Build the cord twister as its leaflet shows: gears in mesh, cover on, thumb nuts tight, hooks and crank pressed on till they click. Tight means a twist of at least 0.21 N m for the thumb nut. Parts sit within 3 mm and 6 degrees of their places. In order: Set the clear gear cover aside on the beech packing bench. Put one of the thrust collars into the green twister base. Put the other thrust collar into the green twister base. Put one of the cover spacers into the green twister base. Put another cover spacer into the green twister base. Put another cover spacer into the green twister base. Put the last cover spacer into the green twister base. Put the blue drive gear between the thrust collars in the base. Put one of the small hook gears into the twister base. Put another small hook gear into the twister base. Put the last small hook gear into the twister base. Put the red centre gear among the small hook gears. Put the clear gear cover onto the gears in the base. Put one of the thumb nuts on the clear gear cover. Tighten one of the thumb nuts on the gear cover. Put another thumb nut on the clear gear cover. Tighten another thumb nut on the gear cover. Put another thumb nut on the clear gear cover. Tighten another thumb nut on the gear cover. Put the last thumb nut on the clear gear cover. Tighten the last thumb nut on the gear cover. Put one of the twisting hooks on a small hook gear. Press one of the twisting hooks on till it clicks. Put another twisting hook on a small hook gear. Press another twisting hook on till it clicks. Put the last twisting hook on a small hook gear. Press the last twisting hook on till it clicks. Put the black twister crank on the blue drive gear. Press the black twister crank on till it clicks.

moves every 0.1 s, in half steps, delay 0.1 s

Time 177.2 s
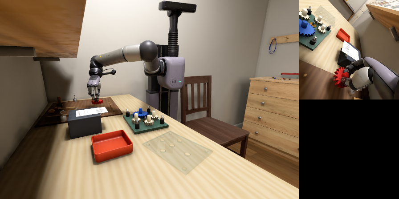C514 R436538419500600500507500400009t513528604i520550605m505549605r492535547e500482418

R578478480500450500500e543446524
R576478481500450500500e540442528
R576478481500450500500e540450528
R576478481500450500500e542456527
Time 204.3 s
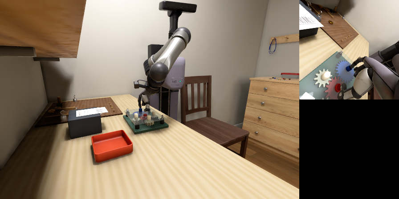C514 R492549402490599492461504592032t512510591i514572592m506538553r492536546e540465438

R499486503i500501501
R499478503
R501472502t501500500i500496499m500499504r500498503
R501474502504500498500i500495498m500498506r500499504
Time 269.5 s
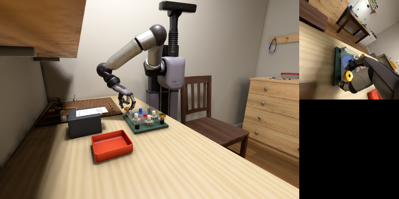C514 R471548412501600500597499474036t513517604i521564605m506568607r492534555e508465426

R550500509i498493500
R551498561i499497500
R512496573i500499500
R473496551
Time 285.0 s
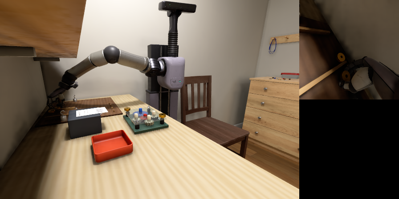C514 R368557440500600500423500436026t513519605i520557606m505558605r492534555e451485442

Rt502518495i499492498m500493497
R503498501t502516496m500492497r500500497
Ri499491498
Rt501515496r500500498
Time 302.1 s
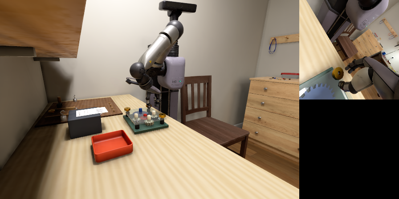C514 R504548419500600500576500565032t513517604i520561605m505562605r492534555e531457439

R453498560
R439498542
R442498506t506505500
R479498457t504506500
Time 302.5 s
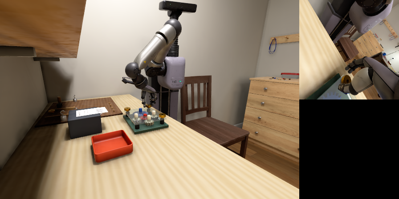C514 R497548426500600500576500565035t511514604i520561605m505562605r492534555e528456439

R523500429t501502500
R554500452m500498500
R559500491m499492499
R523500542i498493499
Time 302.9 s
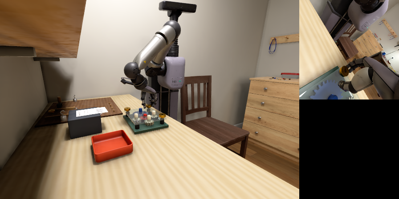C514 R500548418500600500576500565034t513518604i521566606m505563605r492534555e527458436

R481498574m500499500
R451498552
R445500507i501500500
R481498456t503505500
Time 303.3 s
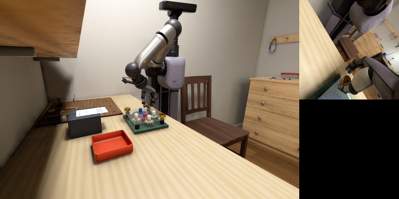C514 R497548426500600500576500565034t512515604i519561605m505561605r492534555e528456439

R523500429t501501500i500501500
R554500452
R559500491m499492498e530494522
R523500542i498493500
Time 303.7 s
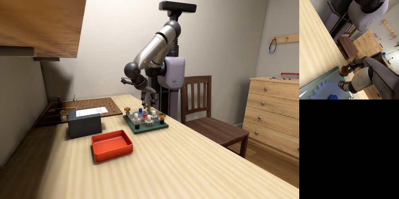C514 R500548418500600500576500565035t513517604i520566605m506563606r492534555e527458436

R478498573i500497500m500499500
R448498551i500499500
R446498509m500501501
R481498456t502505500
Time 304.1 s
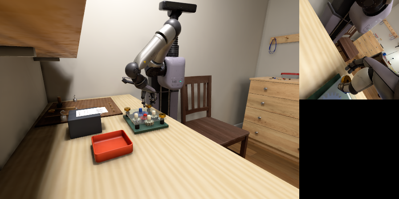C514 R497548426500600500576500565034t512515604i520561605m505561605r492534555e528456439

R524500428t500502500
R554500452
R559500491m499492498
R523500542
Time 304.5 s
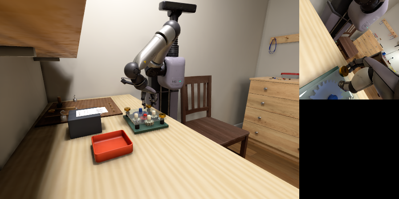C514 R500548418500600500576500565034t513517604i521565606m506563606r492534555e527458436

R480498572m500499500
R448498551
R446498509
R481498456t504505500
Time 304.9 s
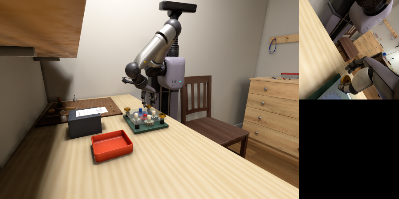C514 R497548426500600500576500565034t511515605i520561605m506561605r492534555e528456439

R523498429t501501500
R554500452
R559500491m498492498
R523500542m499496499
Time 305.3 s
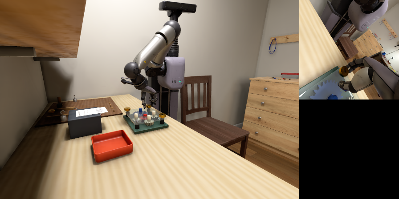C514 R500548418500600500576500565034t513517605i521565606m506563606r492534555e527458436

R480498572m500499500
R448498551m500501500
R445500507t504504500
R481500456t503505500
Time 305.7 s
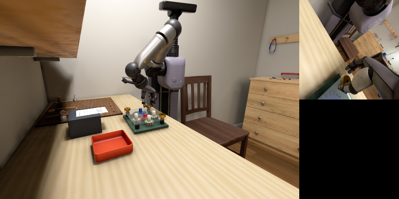C514 R497548426500600500576500565034t511515605i520561605m505561605r492534555e528456439

R524500428t501502500
R554500452
R559500491m499492499
R523500542
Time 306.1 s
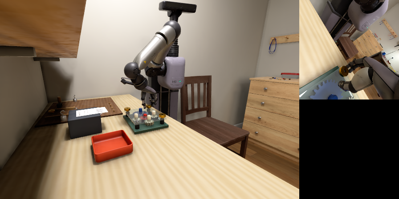C514 R500548418500600500576500565034t513517605i521565606m505563605r492534555e527458436

R481498574m500499500
R449496553t500499500
R444498510t505503500
R481498456t504505499
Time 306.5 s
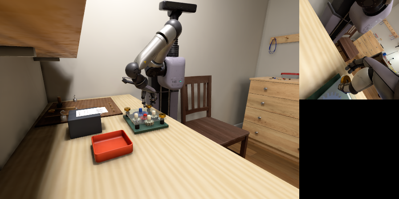C514 R497548426500600500576500565034t511514605i520561605m505561605r492534555e529456439

R524500428t501502500
R555500450
R559500491m499492498e529494520
R523500542m500496499
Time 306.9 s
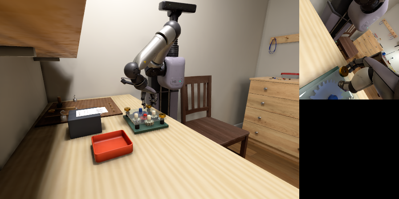C514 R500548418500600500576500565034t513517605i521565606m505563605r492534555e527459436

R478498573m500499500
R448498551
R446498509m500501500
R481498456
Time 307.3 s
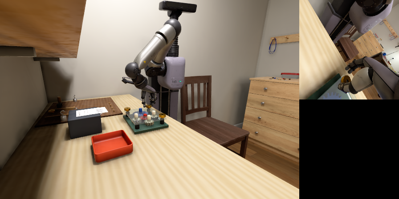C514 R497548426500600500576500565034t512515605i520561605m505561605r492534555e528456439

R521500429
R533500459
R522502499m499491499
R508502519i498493499m499493499
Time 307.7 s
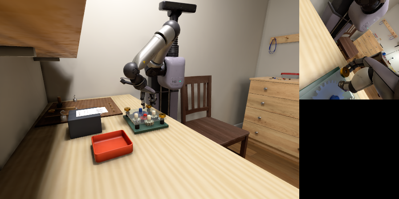C514 R498548419500600500576500565036t513517605i521567606m505564605r492534555e526458436

R503502519i499493499m500498500
hold
Ri500497500m500501500
R502500504m500501500
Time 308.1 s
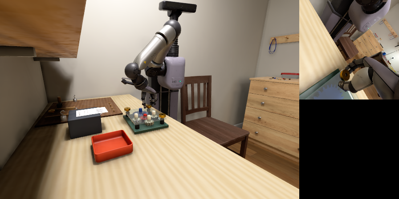C514 R499548421500600500576500565031t513517605i520560605m505561605r492534555e527457437

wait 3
Rt500504499i500499500m500499500
Rt500511498i500496500m500495499r500500499
Rt501518496i499492499m500492498r500500498
Rt502524492i499488497m500489496
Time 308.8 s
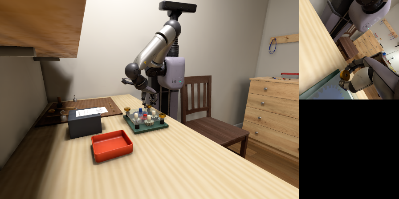C514 R499549422500600500576500565026t513521604i520559605m505560605r492534555e528457437

R503500501500516500500t503524491i498487496m500490496r500500498
R504500503500546500500t503526490i498484495m499488496r500500498
R502498504500572500500r500500498
R502498504500588500500r500500498
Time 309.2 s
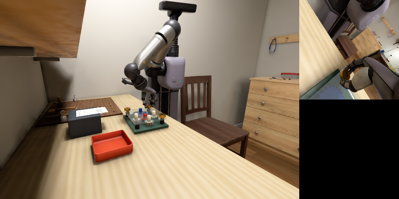C514 R499549421500600500582500558022t511523604i520558605m505558604r492534552e527457437

R503498501500594500500t508526490i498486496r500500498
R503498501500594500500
R503498501500596500500t512526490r500501498
R501498502500596500500
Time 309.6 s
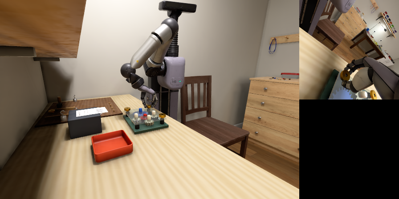C514 R499549422500600500599500511020t506524603i521556605m504556604r492534550e525455438

R503498501498580501500t514527490r500501498
R501498502500550500500
R502498504500524500500t514526490i497486495m500492497r500501499
Rt516526489i496485495
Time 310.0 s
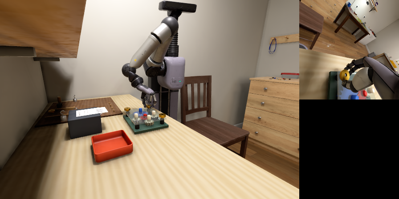C514 R499549421500600500594500466018t506524603i521556605m504554604r492536548e525453441

hold
hold
Rt513520493i498488496m500494498
R505494509t503506499i501495499m501500500
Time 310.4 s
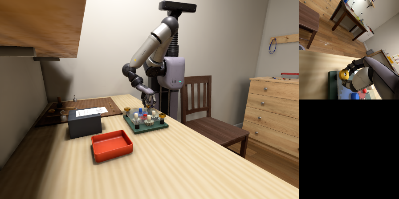C514 R498549421500600500593500462017t508525603i519557605m504552603r492536547e525452441

Rt498499500i501500500m500503501
R505490509t498497500i501501500m500504501
R502474508t500497500i500503500m500505500
R497458506500502500500t501501500i500500499m500501500
